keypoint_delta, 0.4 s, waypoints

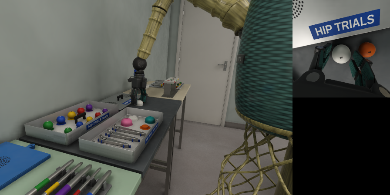R -36 292 1040, 1 100 0, 74 0 67, 64. Base. Camera 320, 1 25 97, 100 -4 0

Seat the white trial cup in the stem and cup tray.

R501509500500500499500501499 B500500500
